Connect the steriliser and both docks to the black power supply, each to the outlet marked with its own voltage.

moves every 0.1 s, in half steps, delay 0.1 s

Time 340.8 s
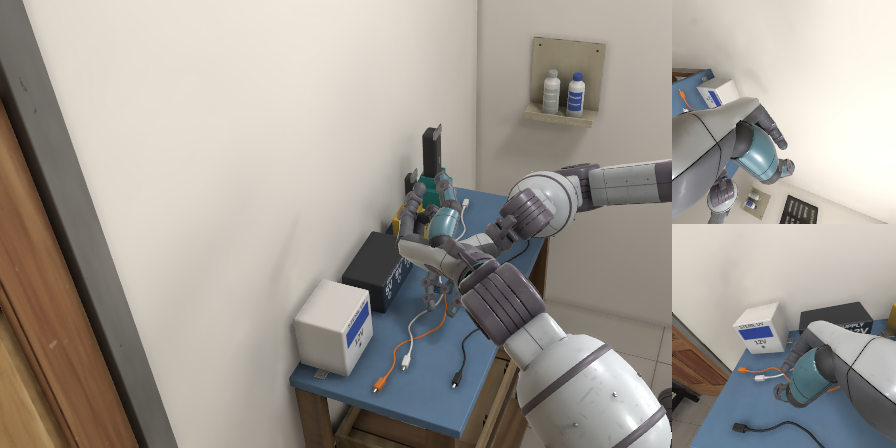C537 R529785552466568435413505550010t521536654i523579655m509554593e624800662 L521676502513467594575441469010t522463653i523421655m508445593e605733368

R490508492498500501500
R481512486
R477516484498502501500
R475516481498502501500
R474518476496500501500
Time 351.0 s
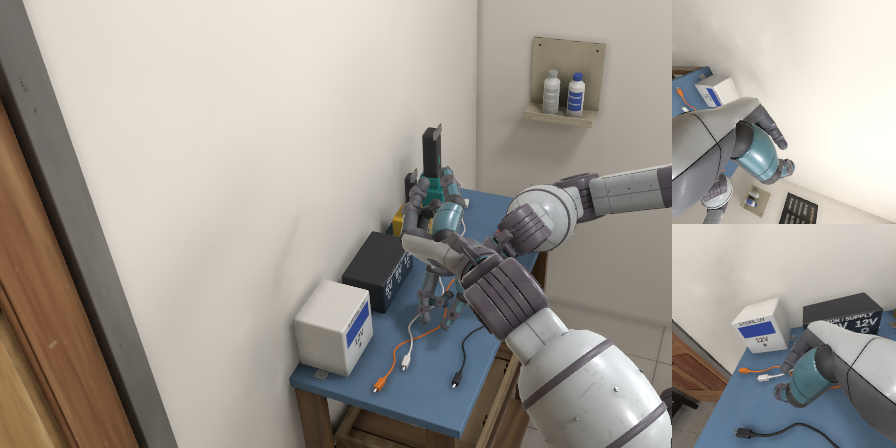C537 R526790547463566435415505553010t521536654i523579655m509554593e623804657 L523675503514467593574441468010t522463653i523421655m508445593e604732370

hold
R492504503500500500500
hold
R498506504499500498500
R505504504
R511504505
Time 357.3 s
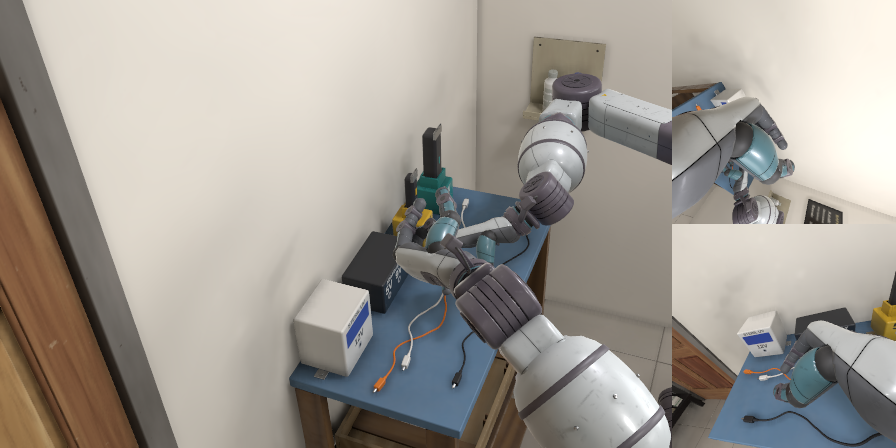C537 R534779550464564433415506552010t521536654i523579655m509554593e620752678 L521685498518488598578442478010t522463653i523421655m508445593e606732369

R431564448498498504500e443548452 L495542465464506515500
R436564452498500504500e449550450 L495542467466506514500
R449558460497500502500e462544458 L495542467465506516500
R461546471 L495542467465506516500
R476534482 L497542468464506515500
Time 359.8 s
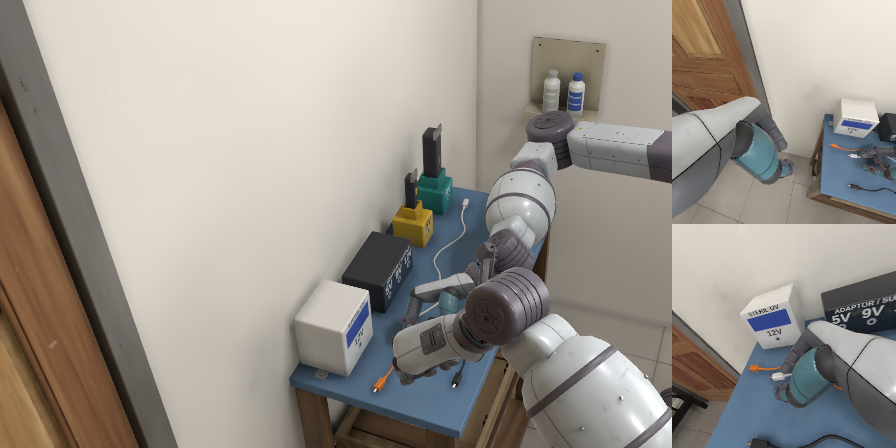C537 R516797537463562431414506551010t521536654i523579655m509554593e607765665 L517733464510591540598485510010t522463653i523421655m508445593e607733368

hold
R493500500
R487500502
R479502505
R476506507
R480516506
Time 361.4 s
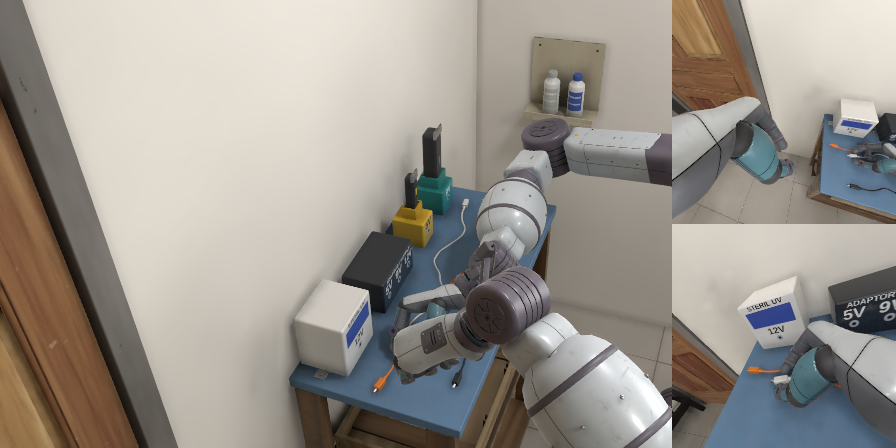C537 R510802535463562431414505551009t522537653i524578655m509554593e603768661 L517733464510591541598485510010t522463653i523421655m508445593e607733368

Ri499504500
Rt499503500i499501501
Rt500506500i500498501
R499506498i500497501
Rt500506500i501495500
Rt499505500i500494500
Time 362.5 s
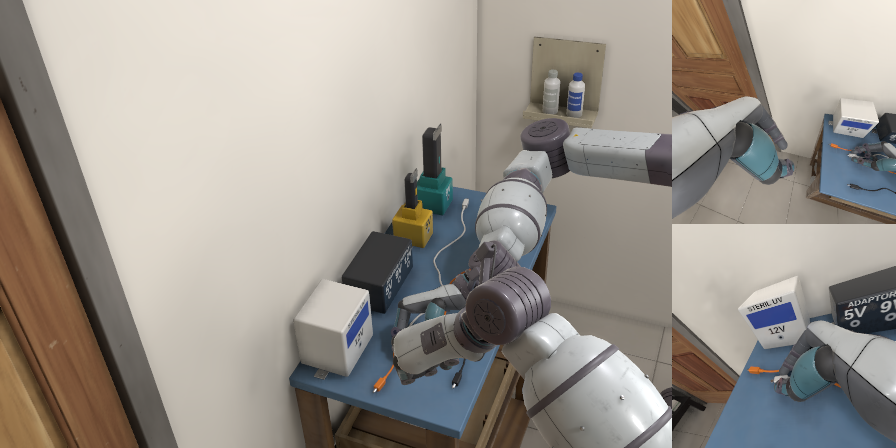C537 R510802535463562431414506551000t522544653i524573655m509554591e603768661 L517733464510591541598485510010t522463653i523421655m508445593e607733368

R500476500t501512496i502489496m500500496
R500474500t501507498i501494498m500500496
R500478500m500500496
R500488500m500500496
Rm500500496
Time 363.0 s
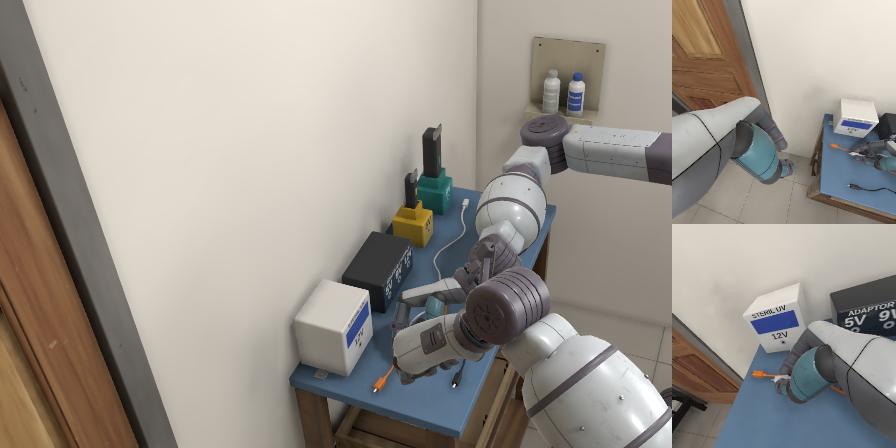C537 R510797535463563431414506551000t522545653i524573654m509554585e602765661 L517733464510591541598485510010t522463653i523421655m508445593e607733368

hold
Rm500500497
R500498500500502500500i501492498m500501497
R500488500497506499500t500508498
R503478501497512499500i501491498m500501498
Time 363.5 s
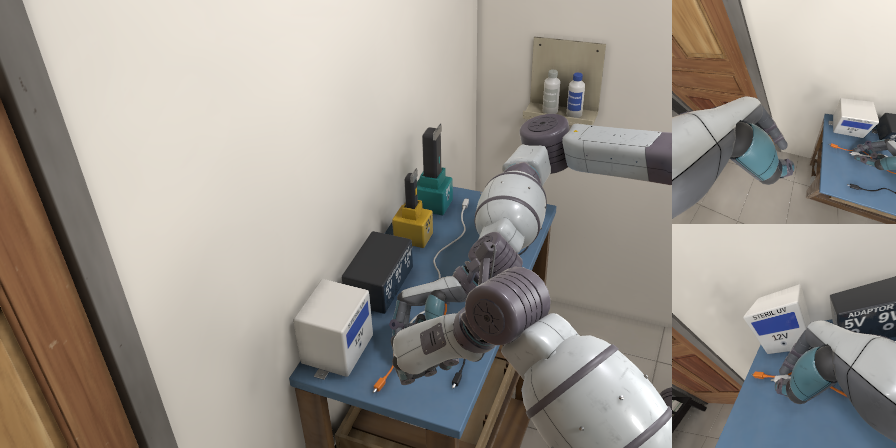C537 R510796535463563431415506552000t522545653i524573655m509555580e602765661 L517733464510591541598485510010t522463653i523421655m508445593e607733368

R504464502496518498500t501509498m500501499e485488488
R507458503496526498500t501510497i501490497e479486483
R510466510493532497500t502512496i502488496e481498479
R514480520493534497500t502514495i502486495e486506483
R515490529492536496500t502516495i503484495
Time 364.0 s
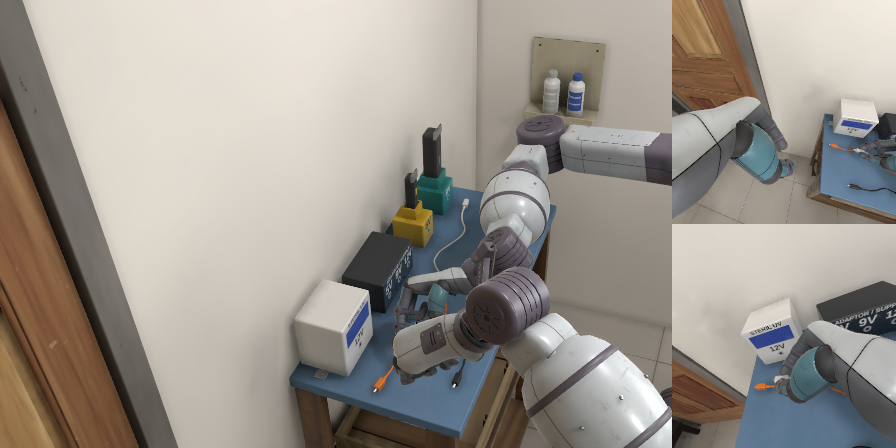C537 R511788536452560436425510566000t522545653i524573655m509556578e599764658 L517733464510591541598485510010t522463653i523421655m508445593e607733368

R516496530492536496500t502518494i503483494
R516500528493536497500t502520493i503481493
R517502529493536497500
R517504529492536496500e484496480
R517504532492536496500e480474485
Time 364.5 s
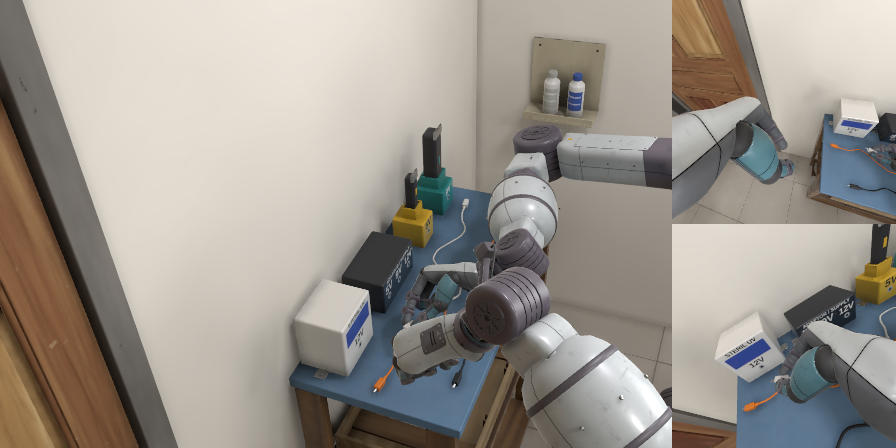C537 R515787546434557452453518586000t522545653i524573655m509556578e596767654 L517733464510591541598485510010t522463653i523421655m508445593e607733368

R517504532493536497500e478464486
R517506532495538496500e477466484
R515506533494538495500e479464487
R515508533492536496500e482464488
R515508533492536496500e483470485
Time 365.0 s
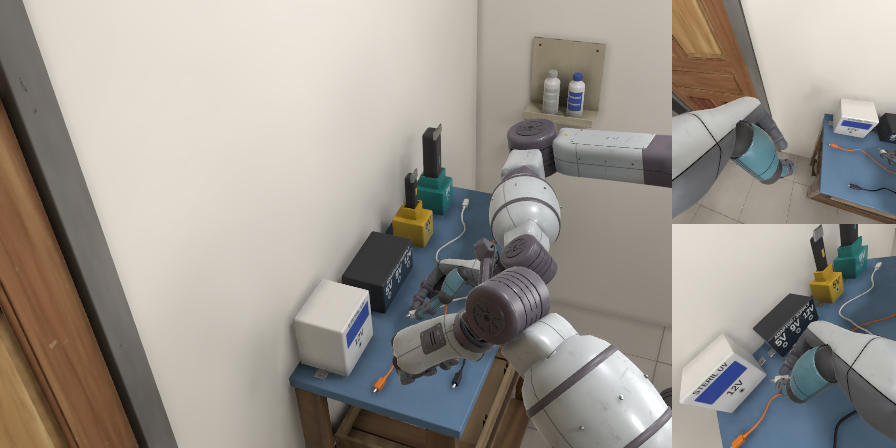C537 R518788554424557469480525595000t522545653i524573655m509556578e592760651 L517733464510591541598485510010t522463653i523421655m508445593e607733368

R515510533494536495500e483472485
R515508533494536495500e484470487
R515508533492536496500e486458490
R514508534492538496500e484442487
R514508534491538494500e485432488
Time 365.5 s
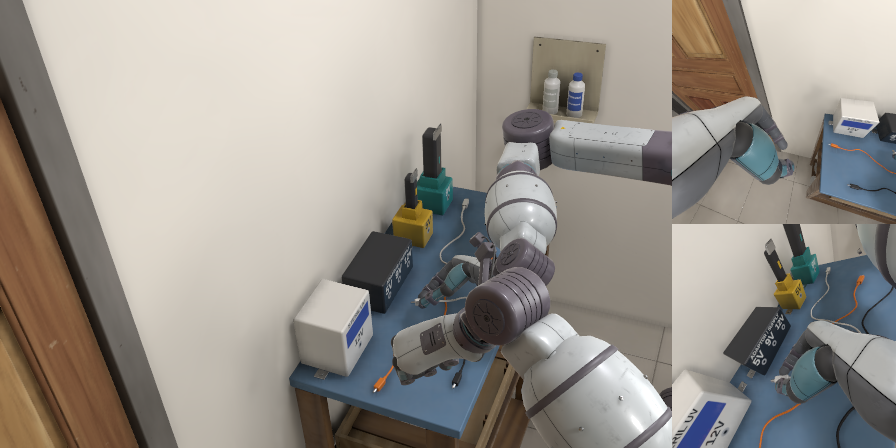C537 R523790565418557492514534593000t522545653i524573655m509556578e588749648 L517733464510591541598485510010t522463653i523421655m508445593e607733368

R514510534493536493500e489436491
R512510535494536495500e492446491
R510510537492536496500e495460493
R508514536492536496500e497470495
R501518533494530495500e498472497
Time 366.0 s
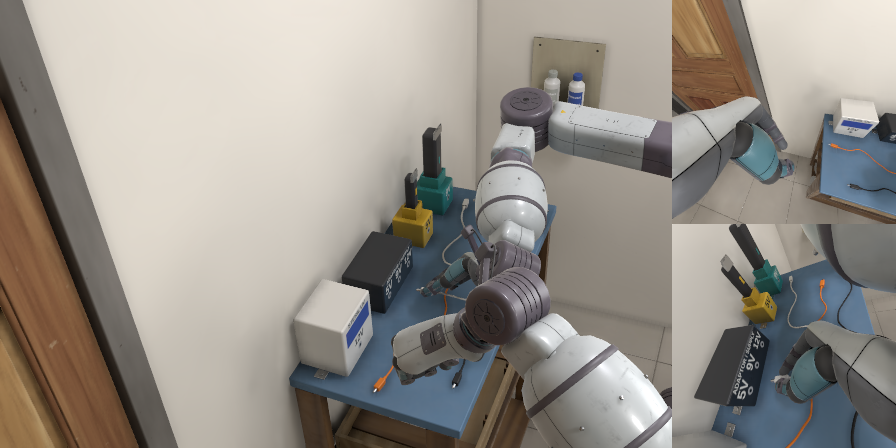C537 R526793575421560514544539581000t522545653i524573655m509556578e586736646 L517733464510591541598485510010t522463653i523421655m508445593e607733368

R495522528495522496500e499472498
R486522522496512498500t503517495i503483494e498466494
R480520516t503518494i503482493e498462494
R481510511t503520493i503481492e497462488
R486504507e498470489
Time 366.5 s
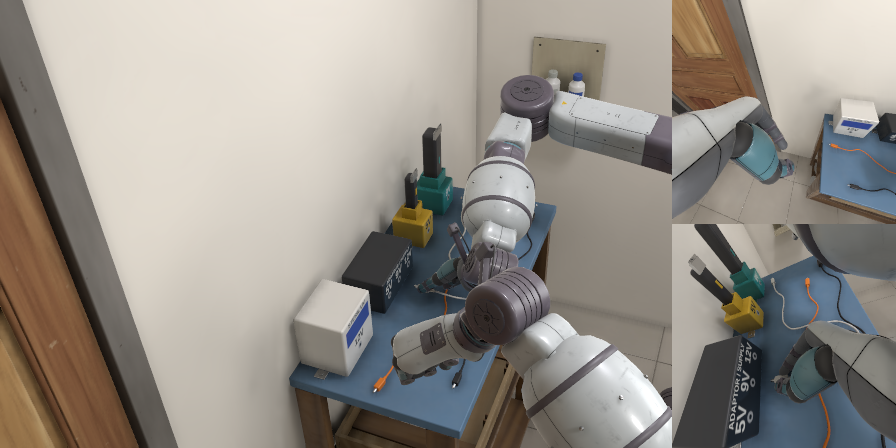C537 R523798581425562523555541573000t522545653i524572655m509556578e586728645 L517733464510591541598485510010t522463653i523421655m508445593e607733368

R492498503i503481493e498472489
R497500502t503517494i503484494e499478496
Rt502511497i501490497e499486496
Rt502508498i501492498
hold
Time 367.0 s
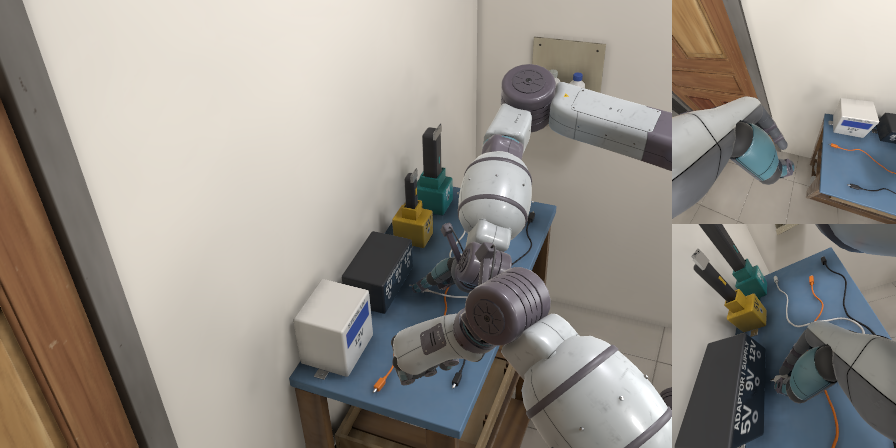C537 R521798582425562522555541573000t522545653i524573655m509556578e586723644 L517733464510591541598485510010t522463653i523421655m508445593e607733368

hold
hold
R503496501500498500500e502486499
R503490501501494502500e504472499
R504486499501492502500e506462498
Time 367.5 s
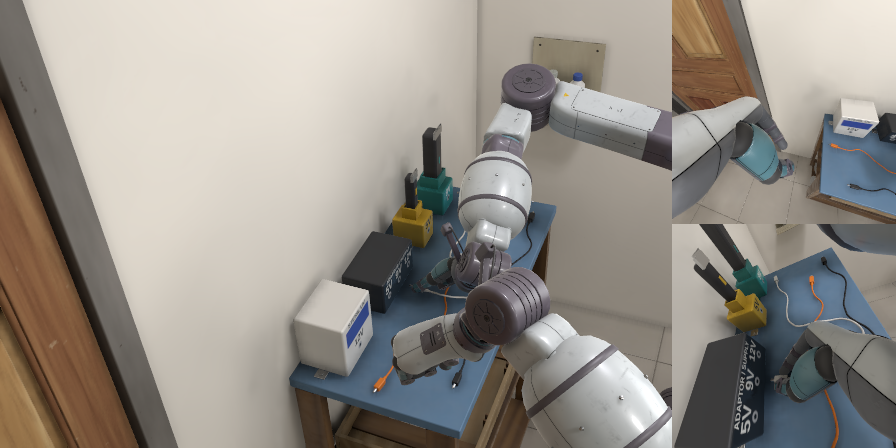C537 R522798582425562522555541573000t523545653i524573655m509556578e586720644 L517733464510591541598485510010t522463653i523421655m508445593e607733368

R506488501501492502500e507464500
R503492501500494500500e505466497
R501496502500496500500e505470497
Re503470493
hold
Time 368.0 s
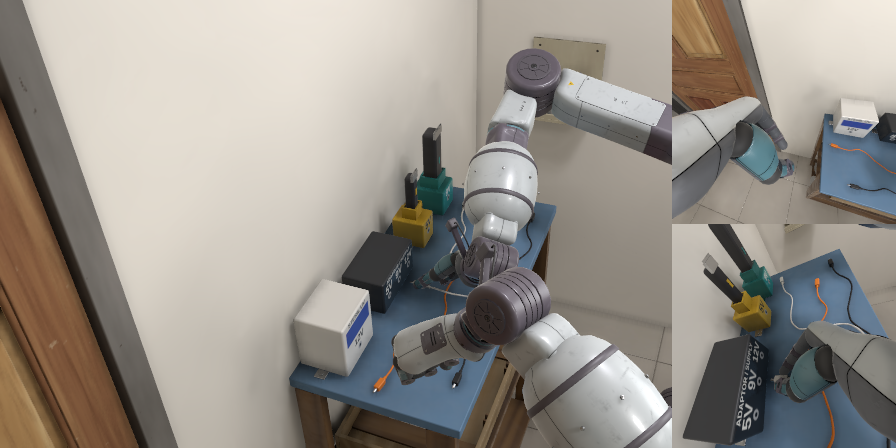C537 R522796582423561518550541576000t523545653i524573655m509556578e587711643 L517733464510591541598485510010t522463653i523421655m508445593e607733368

Re499486491
hold
hold
hold
hold
R497500502500498500500
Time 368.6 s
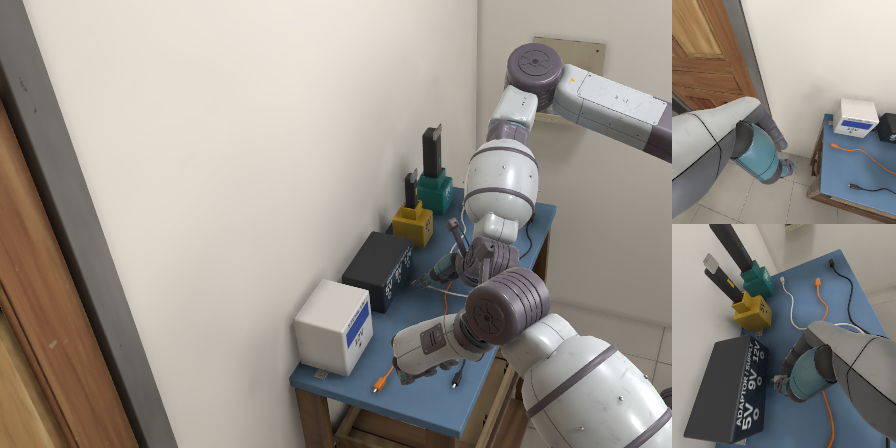C537 R522796582423561518550541576000t523545653i524573655m509556578e587710642 L517733464510591541598485510010t522463653i523421655m508445593e607733368

R492500506
R486500507501496502500t500509497
R482500510
R482500510501496502500
R486500507
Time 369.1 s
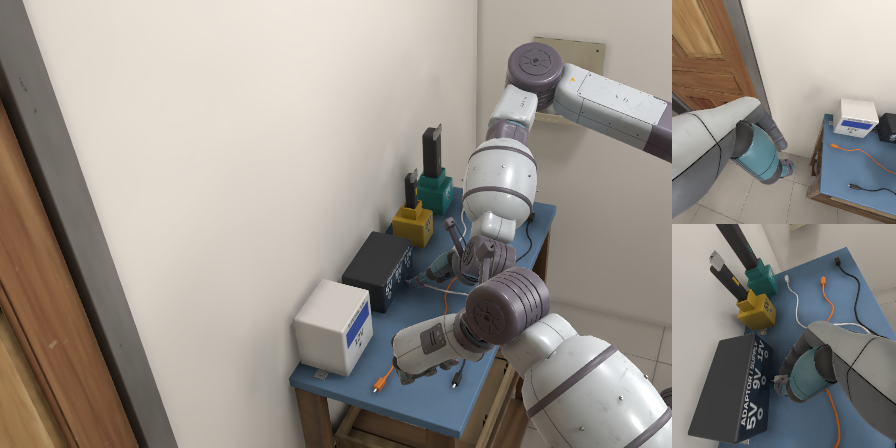C537 R519796584422560516548541578000t522545653i524573655m509556578e588710643 L517733464510591541598485510010t522463653i523421655m508445593e607733368

R491500504
R492500503
R494500502
R495500503
R495500503
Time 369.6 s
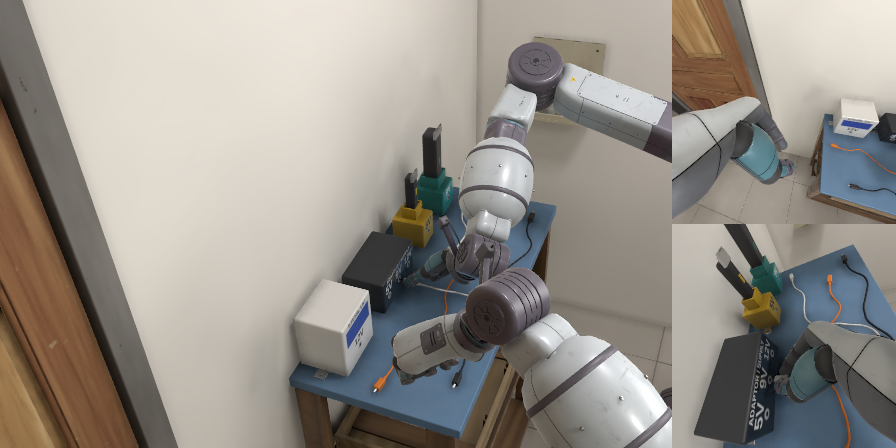C537 R517796584422560516547541578000t522545653i524573655m509556578e588710643 L517733464510591541598485510010t522463653i523421655m508445593e607733368

R493500505
hold
Rt501510497i502489496
Rt501512496i502487495
Rt502514495i503485494
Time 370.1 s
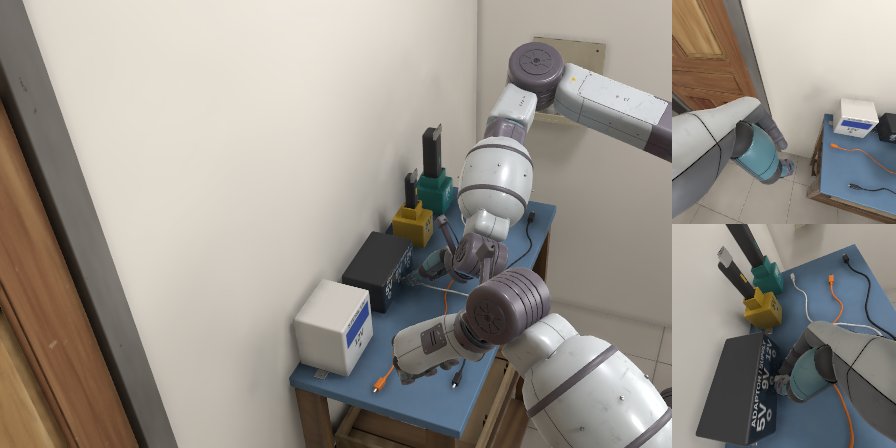C537 R516796585422560516547541578000t522545653i524573655m509556578e588710643 L517733464510591541598485510010t522463653i523421655m508445593e607733368

Rt502516494i503483494
Rt502518494i503481494
Rt503519493i503481493
R496500501i503480493
R492500503
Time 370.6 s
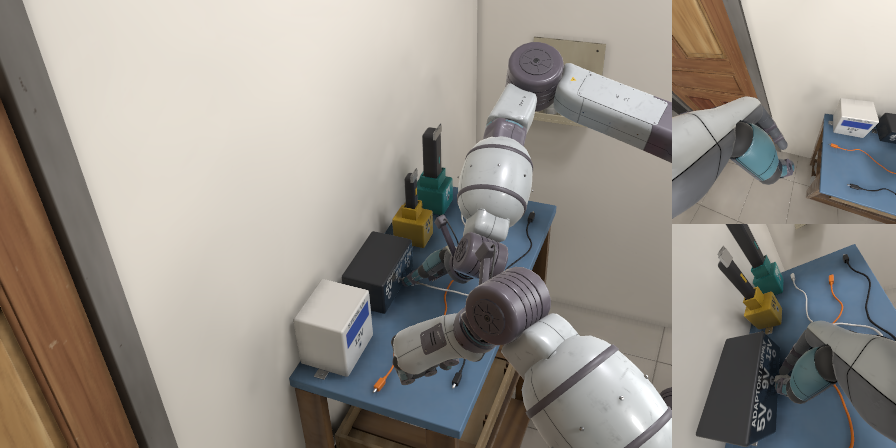C537 R516796585422560516547541578000t522545653i524573655m509556578e588710643 L517733464510591541598485510010t522463653i523421655m508445593e607733368

R489500502
R489502502
R488502503
R488504503
R485504503
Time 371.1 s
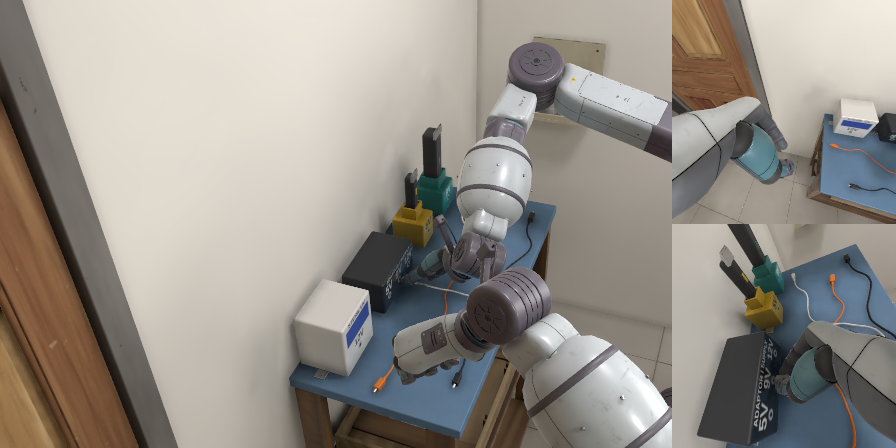C537 R515795585422560516547540578000t522546652i524573655m509556578e588710643 L517733464510591541598485510010t522463653i523421655m508445593e607733368

R485504503
hold
R486504505
hold
hold
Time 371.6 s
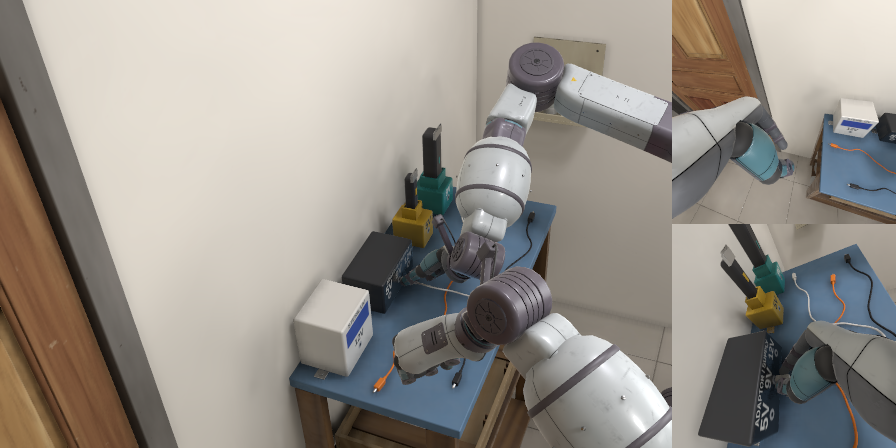C537 R515795585422560516547540578000t521546652i524573655m509556578e588710643 L517733464510591541598485510010t522463653i523421655m508445593e607733368

hold
hold
R489504502
R487504502
hold
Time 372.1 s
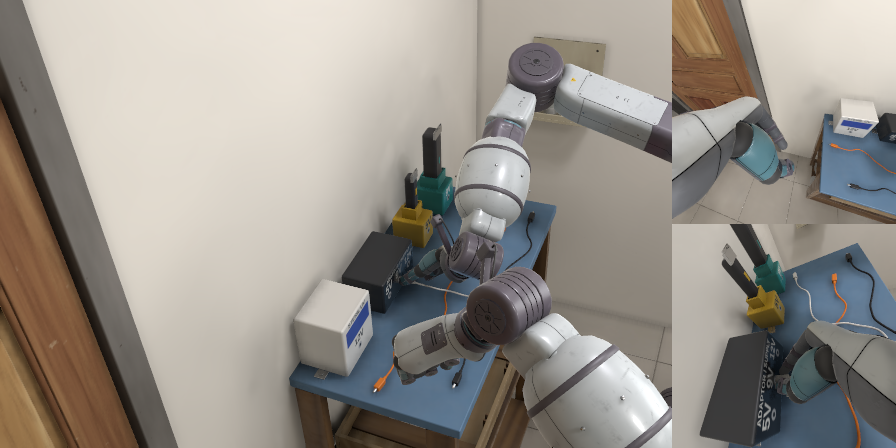C537 R514796586422560516547540578000t521546652i524573655m509556578e588710643 L517733464510591541598485510010t522463653i523421655m508445593e607733368

R489504502
R494504502
R500502500
R502502499
R502502499
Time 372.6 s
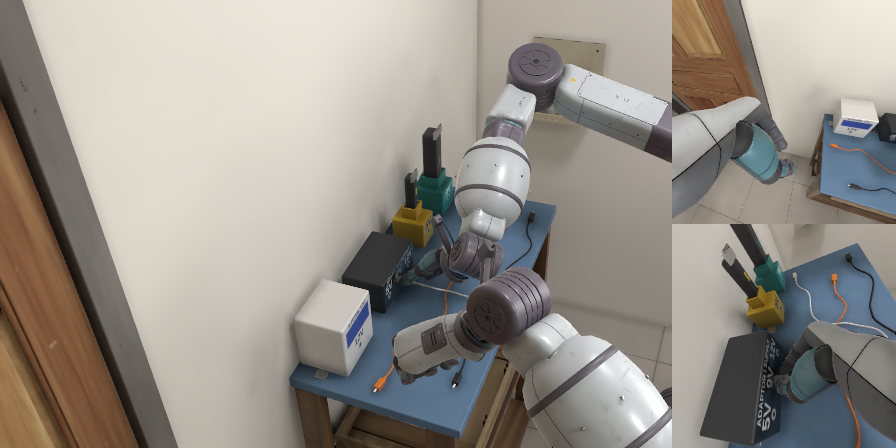C537 R514796586422560516547540578000t522546652i524573655m509556578e588710643 L517733464510591541598485510010t522463653i523421655m508445593e607733368

Rt503516495i503482493
R502502499t503515495i503484494
Rt502509498i502490497
Rt501508498i501492498
Rt501506498i501494498
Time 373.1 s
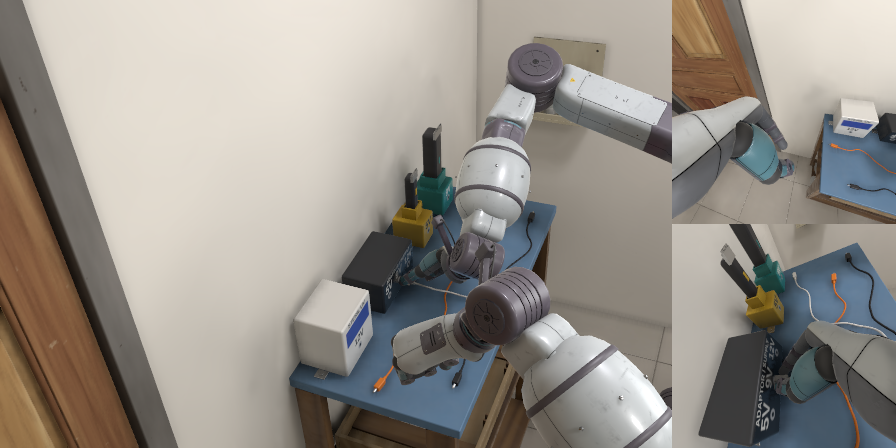C537 R514796586422560516547541578000t523544653i524573655m509556578e588711643 L517733464510591541598485510010t522463653i523421655m508445593e607733368

R500500500t500502499i500498499
Rt500500499i500500499
hold
Rt500499500i500501500
hold
Rt500497500i500503500
Rt500495500i499505500m500498503
Rt499495500m500500505
Rm500499510
hold
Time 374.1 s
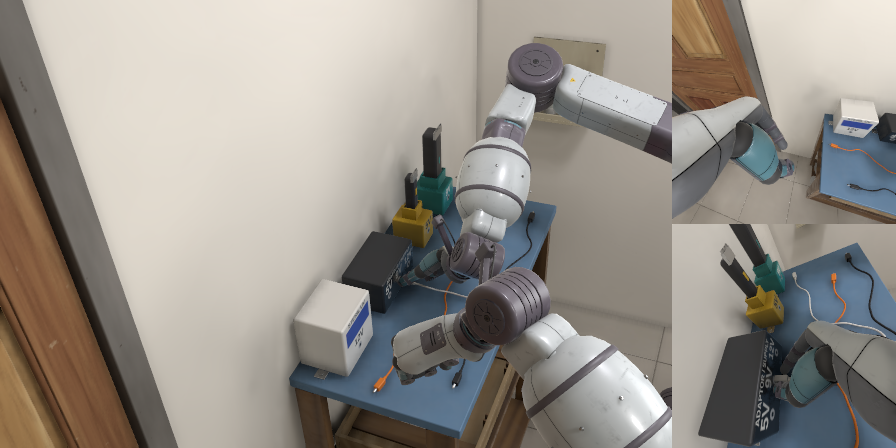C537 R515796586422560516547541578009t522538653i523579654m509555582e588710643 L517733464510591541598485510010t522463653i523421655m508445593e607733368

Rm500501505
Rm500500503
R503496498m500500503e501492497
R511488495e502484496
R525474488m500500502
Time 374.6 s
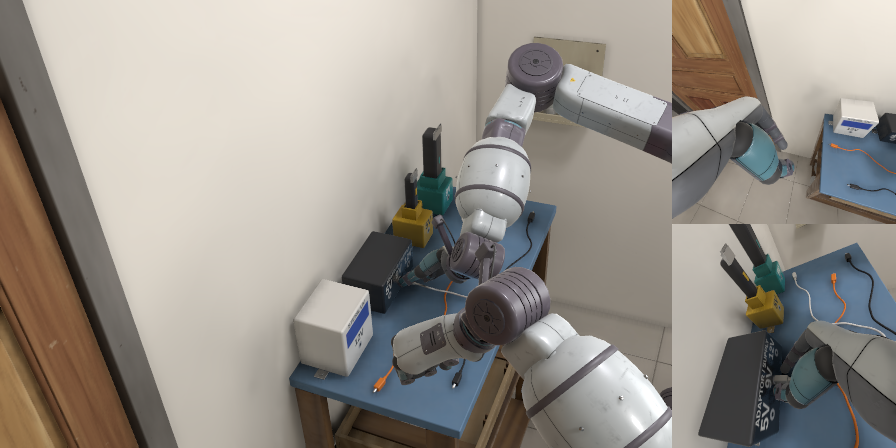C537 R515795585422560516547541578010t522537653i523580655m509554591e588709643 L517733464510591541598485510010t522463653i523421655m508445593e607733368

R539462479
R548450467501494502500m500500501
R549450455504486502500
R530462448508476502500
R507482447510468500500
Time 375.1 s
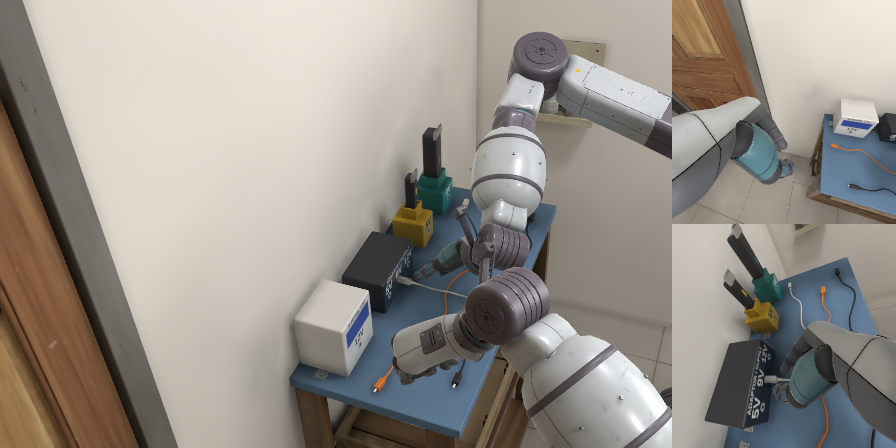C537 R525785579420559513543540581010t522537653i523580655m509554592e590703642 L517733464510591541598485510010t522463653i523421655m508445593e607733368

R490496449511464502500e492480474
R485502450511464502500e491484477
R483502451509464503500e494486480
R482504452509464503500
R478504454511462502500
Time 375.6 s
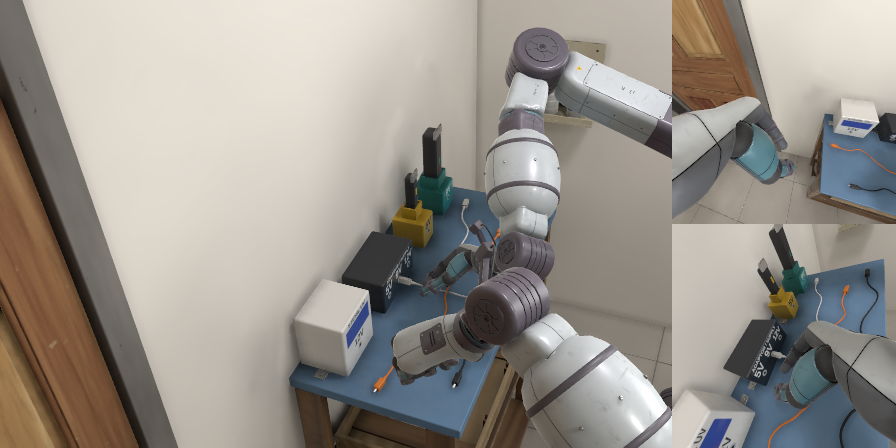C537 R523783563418557491512531594010t522537653i523580655m509554592e587698635 L517733464510591541598485510010t522463653i523421655m508445593e607733368

R478506454511462502500
R477506455509464503500
R477508455509464503500
R474506455509462503500e499492491
R474508455508462502500e500492493
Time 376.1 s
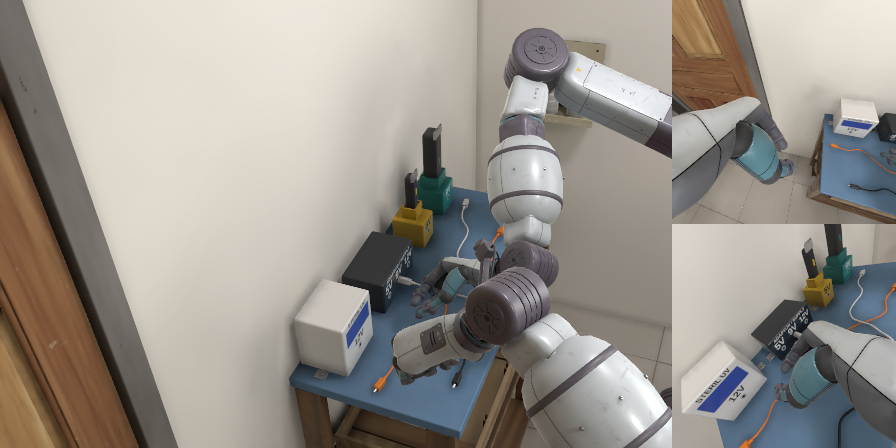C537 R518785551423557473483522596010t522537653i523580655m509554592e586697632 L517733464510591541598485510010t522463653i523421655m508445593e607733368

R473508453510462500500e499492491
R475510452511462502500e496500491
R472510451509464503500e495500489
R472514451509464503500e494508495
R468516446509462503500e490532507
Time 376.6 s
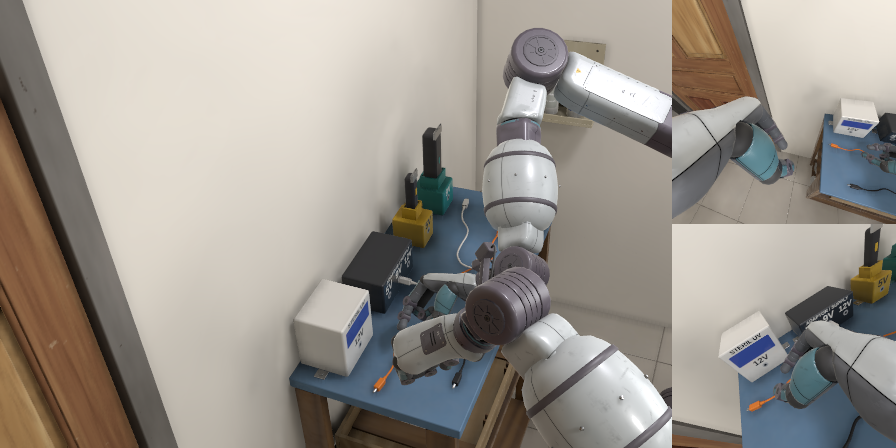C537 R510788536436560453449512585010t522537653i523580655m509554592e585696629 L517733464510591541598485510010t522463653i523421655m508445593e607733368

R470522445508464502500e487544509
R472528451506474501500e481556501
R478534457503484501500e478568500
R484530470e481562496
R490520482
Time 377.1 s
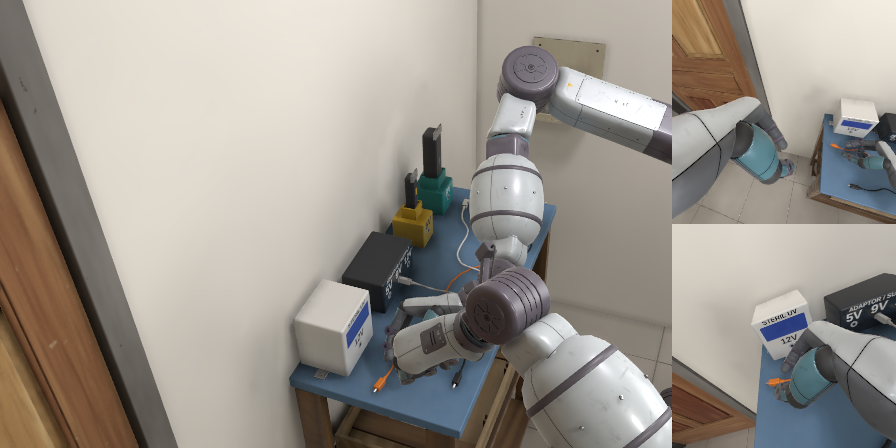C537 R505794523447563443430506572010t522537653i523580655m509554592e581706629 L517733464510591540598485510010t522463653i523421655m508445593e607733368

R496512491
hold
hold
hold
R488502501
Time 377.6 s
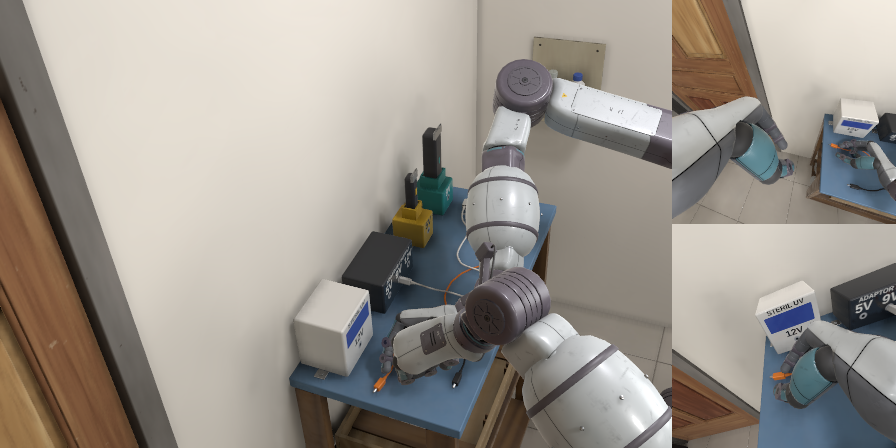C537 R504797521447563443430506571010t522537653i523580655m509554592e579711628 L517733464510591541598485510010t522463653i523421655m508445593e607732368

R477504501501500502500
R471514500
R470524499499502503500
R481528496
R491524497
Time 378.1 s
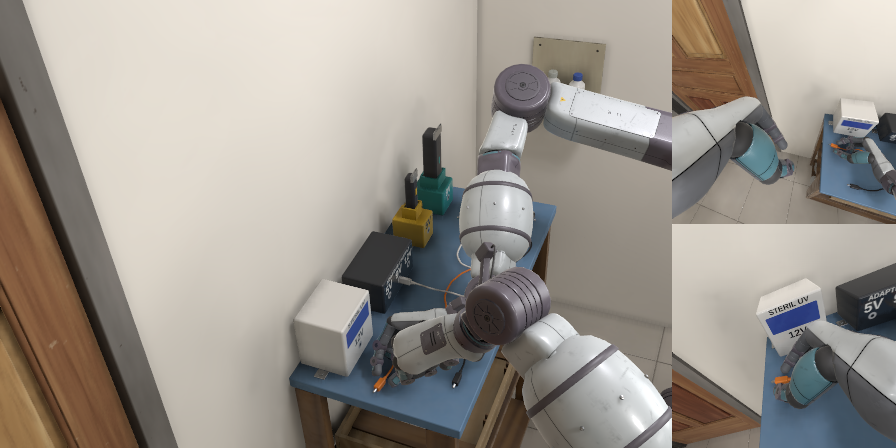C537 R497800521446562443430505572010t522537653i523580655m509554592e577716626 L517733464510591541598485510010t522463653i523421655m508445593e607732368

R499516498500500500500
R500510500
Ri499501500
Rt500503500i500498500m500500499
Rt500507499i500494499m500499496
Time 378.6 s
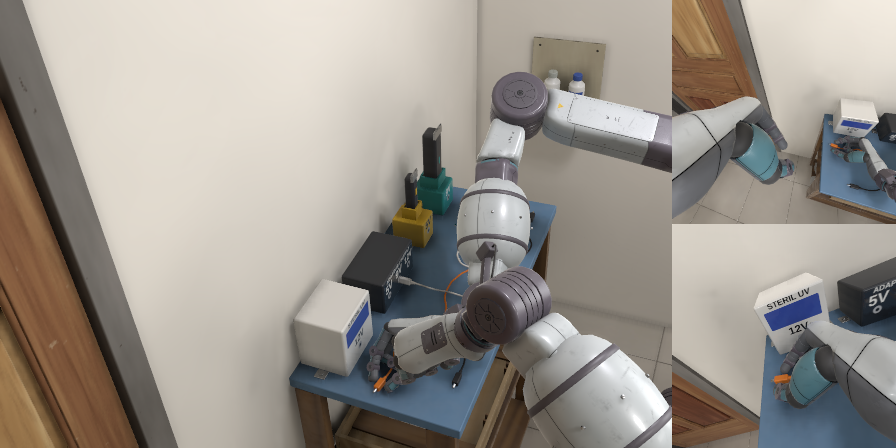C537 R497802520446562443430505572010t522537653i524579654m509554593e577717626 L517733464510591541598485510010t522463653i523421655m508445593e607732368

Rt500509498i501492498
Rt500509498i501491498m500500496
R501506497t499512496i501488496m500500496
R499504498t499513496m500500496
Ri501489496m500500496
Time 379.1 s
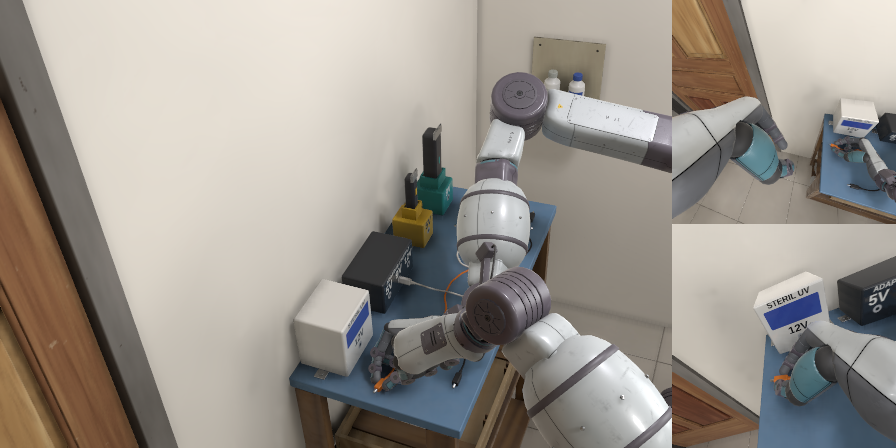C537 R497803520446562443430505572000t523544652i524573653m509554586e577718625 L517733464510591541598485510010t522463653i523421655m508445593e607732368

R500504500i502489497m500500496
Rm500500496
R500502500t500513496m500500497
R500498500i502488496m500501497
R500492500e502488499
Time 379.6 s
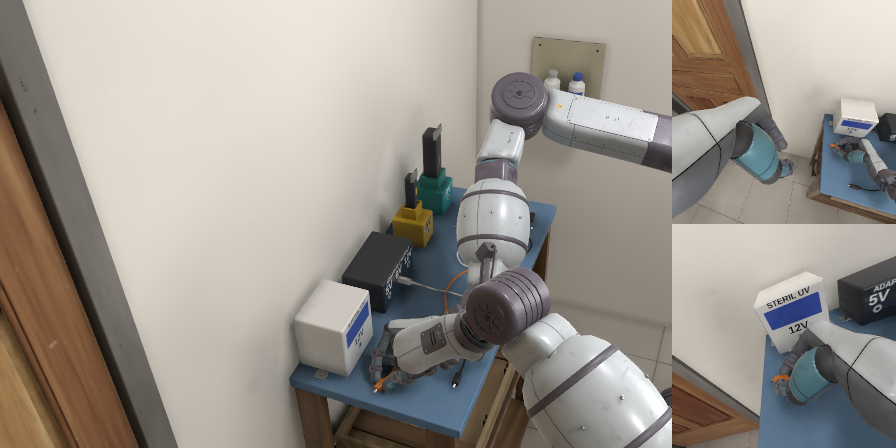C537 R497803520446562443430505572000t523544652i525572653m509554581e577717626 L517733464510591541598485510010t522463653i523421655m508445593e607733368

R500482500t499511497i501490497m500502498e502482496
R500476500t499505499i500495499e504478499
R500474500t500503499i500497499
R500478500
R500490500t501505499i501495499
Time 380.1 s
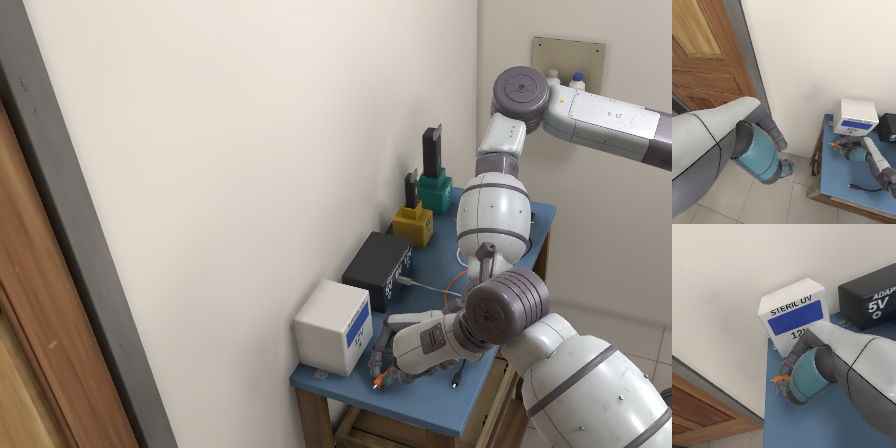C537 R497797520446562443430505572001t522544652i524573654m509556578e578713626 L517733464510591541598485510010t522463653i523421655m508445593e607732368

hold
hold
hold
R502488499497504499500t501507498i501494498
R503472501497512499500i501493498
